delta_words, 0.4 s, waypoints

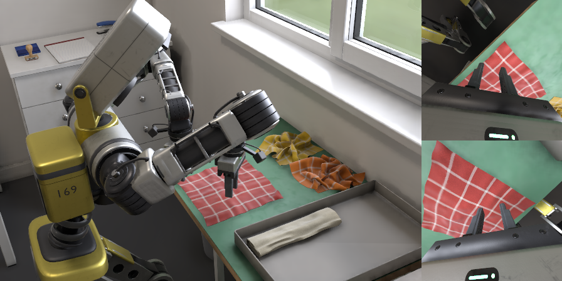R 17 821 1136, -5 100 0, -33 -1 -94, 35. L -115 816 1216, 3 100 -2, 50 0 87, 35. Base. Camera 875, -3 50 86, 100 5 0

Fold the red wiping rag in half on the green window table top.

R right 46 down 20 away 67 tipaway 1 ccw 26 tipright 2 open 3 L right 20 down 18 near 27 ccw 29 tipleft 1 open 3 B500500500
